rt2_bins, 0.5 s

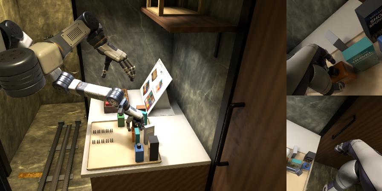R 587 90 447, 0 0 -100, 100 0 0, 96, tips 15 -12 123, 21 106 124, 4 106 125, -13 107 122, -28 104 102. L 641 240 77, -3 -1 -100, -97 -25 3, 32, tips 15 -14 125, 15 -79 126, 6 -44 74, -10 -40 66, -22 -39 60. Base. Camera 743 -685 772, -6 88 -47, 100 8 1

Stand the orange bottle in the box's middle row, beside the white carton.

0 128 128 128 128 128 128 0 128 128 128 128 128 128 128 128 128 128 128 128 128 128 128 128 128 128 128 128 128 190 128 124 128 128 132 128 128 128 128 128 128 128 128 128 128 128 128 128
